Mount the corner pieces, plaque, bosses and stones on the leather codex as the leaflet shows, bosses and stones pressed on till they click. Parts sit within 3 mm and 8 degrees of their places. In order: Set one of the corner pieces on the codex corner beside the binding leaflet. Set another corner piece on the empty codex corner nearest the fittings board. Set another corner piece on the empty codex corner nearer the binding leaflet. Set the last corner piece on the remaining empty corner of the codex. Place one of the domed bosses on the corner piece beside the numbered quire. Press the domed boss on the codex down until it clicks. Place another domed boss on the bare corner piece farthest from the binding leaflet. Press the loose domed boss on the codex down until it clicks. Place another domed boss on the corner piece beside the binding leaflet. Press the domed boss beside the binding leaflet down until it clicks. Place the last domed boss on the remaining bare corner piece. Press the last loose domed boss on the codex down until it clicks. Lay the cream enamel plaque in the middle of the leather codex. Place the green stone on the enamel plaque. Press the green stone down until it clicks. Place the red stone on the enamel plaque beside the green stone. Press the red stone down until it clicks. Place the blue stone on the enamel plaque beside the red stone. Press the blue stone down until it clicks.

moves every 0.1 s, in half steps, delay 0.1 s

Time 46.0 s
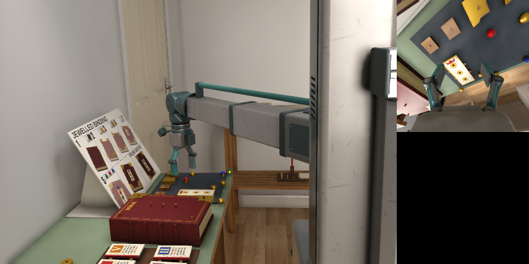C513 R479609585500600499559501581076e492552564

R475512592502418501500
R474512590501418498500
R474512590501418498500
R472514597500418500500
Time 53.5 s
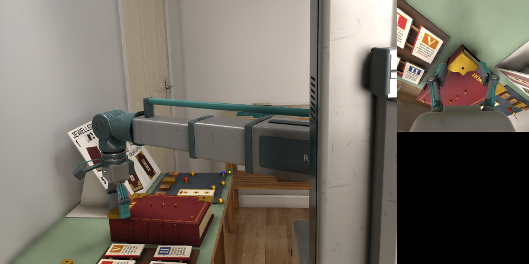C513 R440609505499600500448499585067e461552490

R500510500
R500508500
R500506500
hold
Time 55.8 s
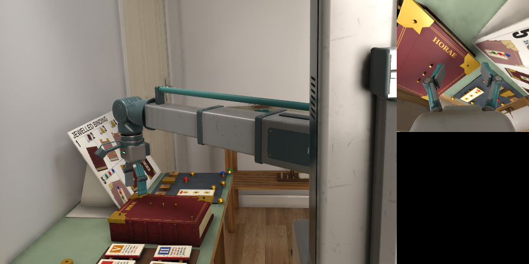C513 R448604536500600500446500584076e466548519

R536506634500496500500
R533510635
R534516633
R534522633501498498500
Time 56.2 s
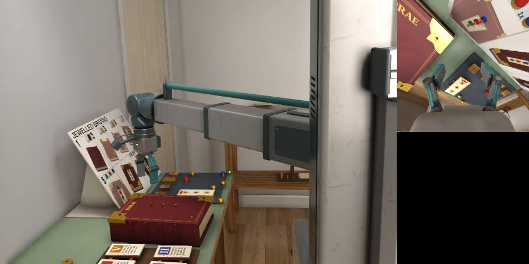C513 R454605559499600499445500583076e470549540

R535526631
R533526632501498498500
R533526632
R531526626502498501500
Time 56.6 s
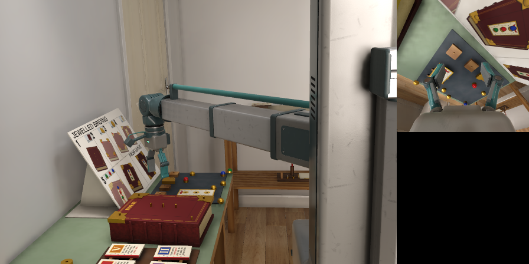C513 R459609581500600499444501583076e474552561

R531528616
R525530593500498500500
R518532567
R509530537
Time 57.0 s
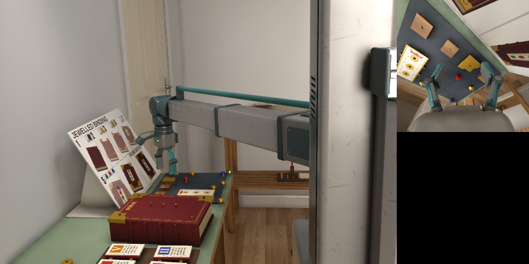C513 R464614601500600500443500582076e478556580

R503522517
hold
hold
R500502500
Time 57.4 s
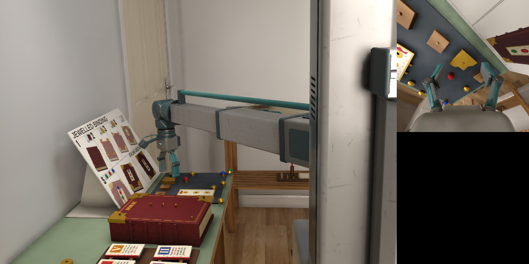C513 R466618606500600499443501582076e478560585

hold
hold
R500514500502498501500
R501524503
R501530503
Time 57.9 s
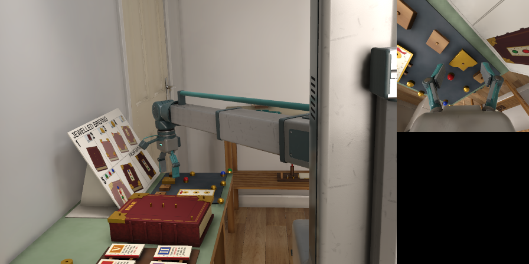C513 R466619606500600500442500582076e478561585

R501526503
R500516500
hold
hold
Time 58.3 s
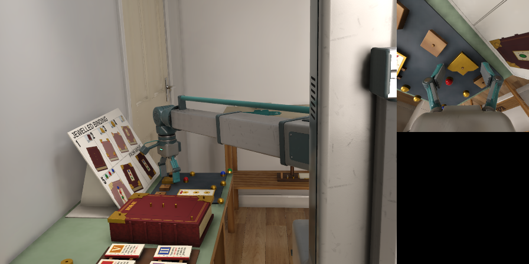C513 R466623606500600500442500581076e479565585

hold
R500500500500500500486
hold
hold
hold
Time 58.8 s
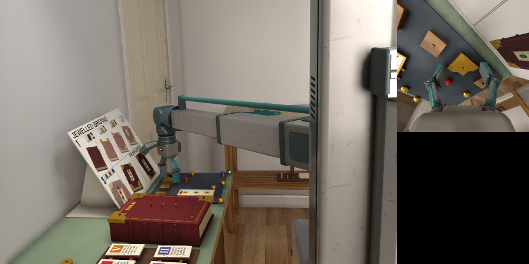C513 R466623606500600500442500581068e479565585

hold
hold
R500500500500500500492
hold
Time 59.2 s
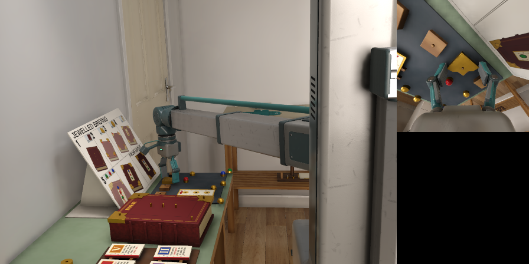C513 R466623606500600500442500581067e479565585

hold
R499480497500494500500
R502462489500488500490
R509444458500474500500
R516442422500462500500
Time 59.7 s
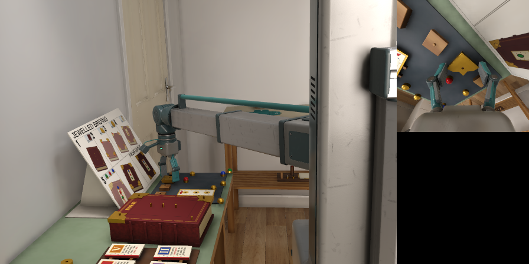C513 R466621606500600500440500580067e479563584

R521452392500454500500
R524462374500452500500
R525470368498450499500
R526474366498450499500
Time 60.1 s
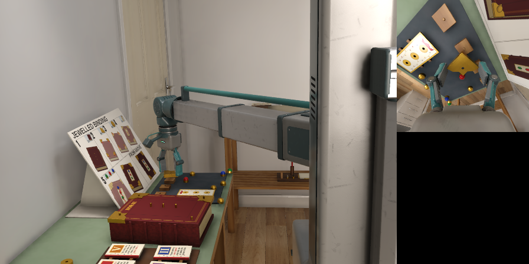C513 R469612591500600500423499563067e482555569

R526474366500450500500
R526474366500452500500
R526476366500452500500
R526478366498452499500
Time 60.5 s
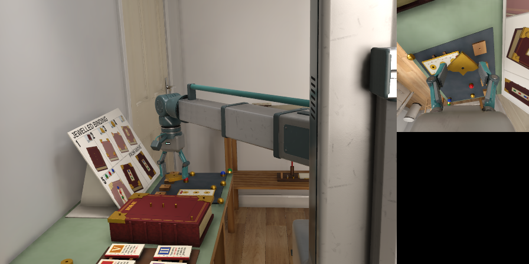C513 R473608568500600500408500539067e487551547

R526484366498450499500
R526488363500450500500
R527494365500452500500
R526496363500452500500
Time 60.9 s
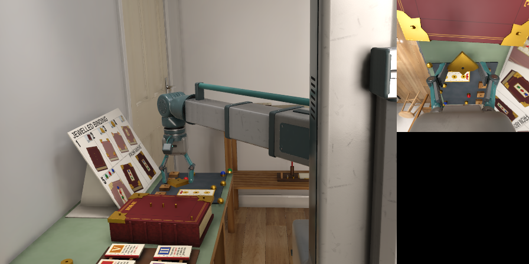C513 R478604546500600500401500511067e493549526

R527498365498452499500
R525498365498450499500
R527498365497452501500
R526498366499452502500
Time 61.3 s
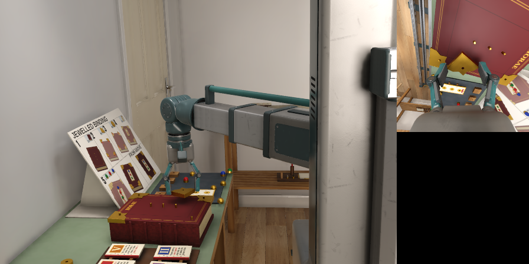C513 R482604523500600500402500482067e498548504

R526500373499458502500
R523502386500464500500
R517506413498470499500
R511508440498476499500
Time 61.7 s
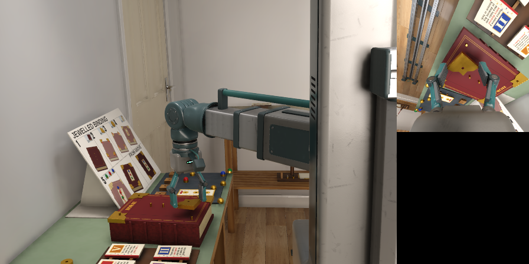C513 R486604501500600501409500458067e504548483

R507510468498484499500
R503508485
R501506496
hold
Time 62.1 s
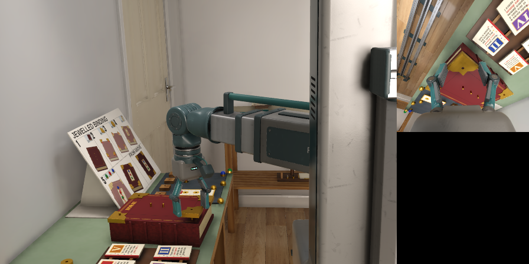C513 R488605493500600500415500448067e506550477

hold
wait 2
R500504500
R500508500
R500512500
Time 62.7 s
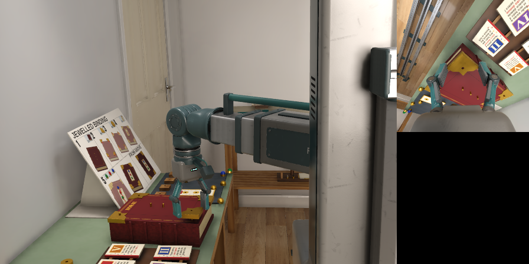C513 R488606493500600500415500448067e506550476

R500514500
R500516500
R500516500
R500514500
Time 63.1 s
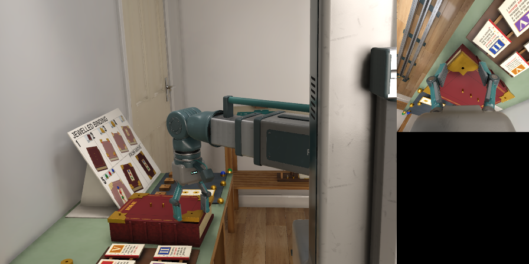C513 R488608493500600500415500448067e506552476

R500512500
R500508500
hold
R500502500
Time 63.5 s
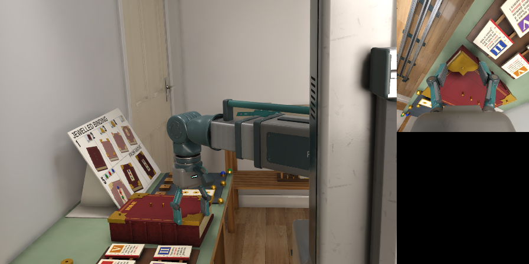C513 R488610493500600500415500448067e506554476

hold
hold
R500500500500500500510
R500500500500500500509
hold
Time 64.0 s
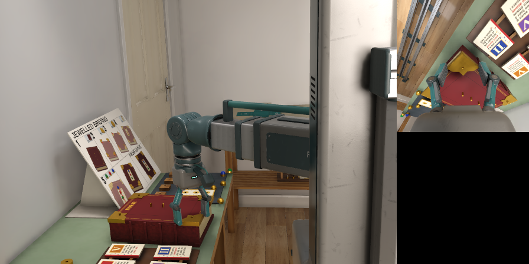C513 R488611493500600500415500448068e506554476

hold
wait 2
R500494500501504503500
R502484501501512503500
R505474511501530506500
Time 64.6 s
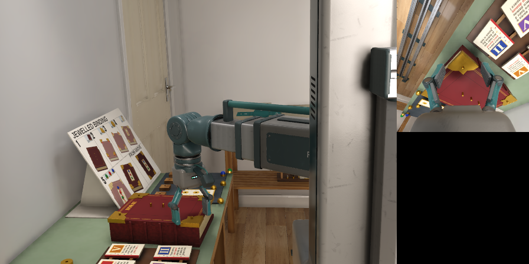C513 R488610493500600500414500448076e506554476

R509468525501552510500
R520472547498570513460
R528480569497580515460
R536488584496584517460
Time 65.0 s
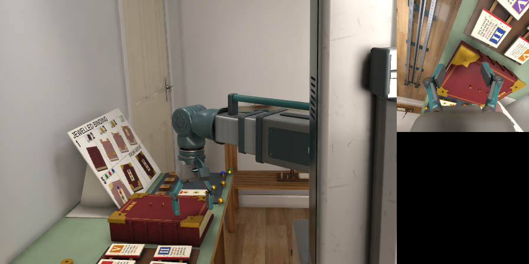C513 R489606497495600501404496471076e510550479

R537494589494584516460
R538498588493582517465
R536500586492582516500
R537500585489582517500
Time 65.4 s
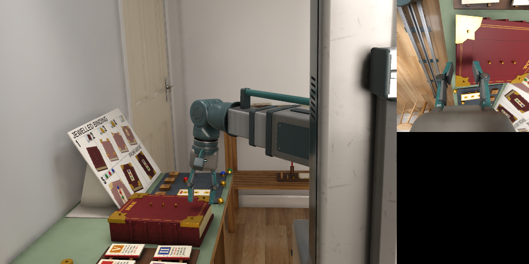C513 R495604511486599502403486519035e518549490

R537500585486582517500
R537500585485582519500
R536500586483582518500
R538500588482582517500
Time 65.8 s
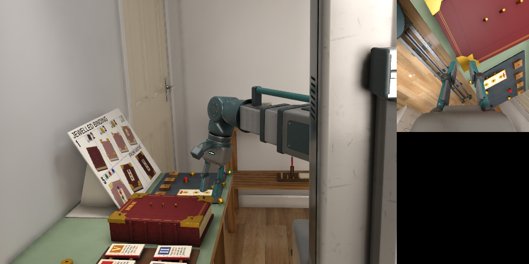C513 R501604525477597503425480563027e527550502

R539504590481580518500
R538510588478580519500
R535518581478580519500
R532530571476576518500
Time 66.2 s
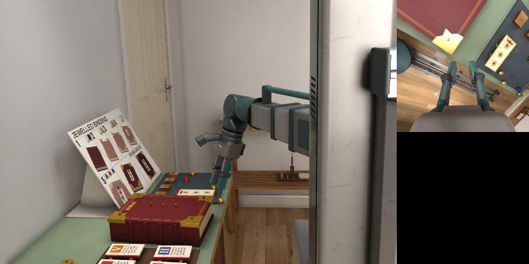C513 R508605540469595505464483592027e536551515

R527542564476572518500
R522548550478560514500
R516546534483542511500
R508534520491524506500
